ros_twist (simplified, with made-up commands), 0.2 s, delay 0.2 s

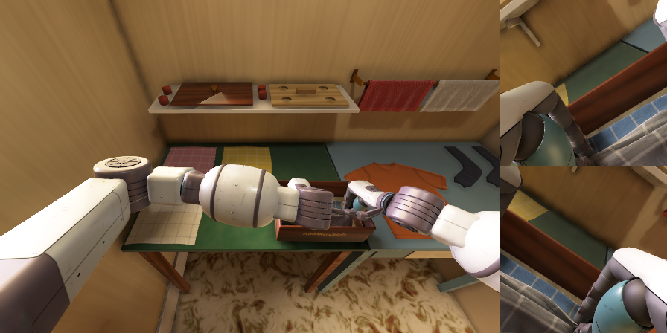R 553 -345 98, 10 0 -100, 100 0 10, 0, tips 19 42 154, 26 61 154, 6 60 155. L 561 -161 100, 10 1 -99, -99 0 -10, 0, tips 20 -44 152, 27 -59 154, 7 -53 150. Base. Head 0 46. Camera 187 0 682, 70 0 -72, 0 -100 0

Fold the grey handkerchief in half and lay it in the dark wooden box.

right_twist: {linear: {x: 0.049, y: 0.002, z: -0.044}, angular: {x: 0.03, y: -0.05, z: 0.00}}
right_gripper: {position: 0.000}
right_thumb: {thumb_x: 0.000, thumb_y: 0.000, thumb_z: 0.000}
right_index: {index_x: 0.000, index_y: 0.000, index_z: 0.000}
right_middle: {middle_x: 0.000, middle_y: 0.000, middle_z: 0.000}
left_twist: {linear: {x: 0.052, y: 0.000, z: -0.044}, angular: {x: 0.01, y: -0.05, z: -0.04}}
left_gripper: {position: 0.000}
left_thumb: {thumb_x: 0.000, thumb_y: 0.000, thumb_z: 0.000}
left_index: {index_x: 0.000, index_y: 0.000, index_z: 0.000}
left_middle: {middle_x: 0.000, middle_y: 0.000, middle_z: 0.000}
cmd_vel: {linear: {x: 0.000, y: 0.000}, angular: {z: 0.00}}
head: {pan: 0.00, tilt: 0.00}
